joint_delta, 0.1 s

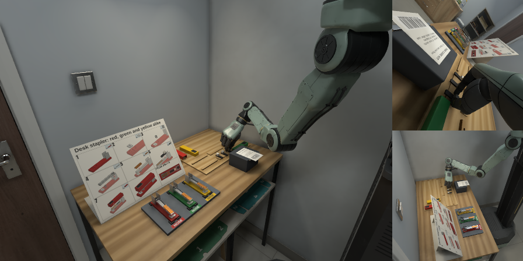R joints 37 25 76 42 -108 -117, 566 -205 815, 26 2 -97, 6 100 4, 0, tips 20 42 148, 22 69 150, 8 52 86, -13 49 76. Torso joints 647. Base. Camera -30 630 1383, 66 -63 -41, -70 -71 -2

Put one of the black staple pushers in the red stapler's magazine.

R500500500500500500501t501505499i500496499m500500496r500500498 B500500500
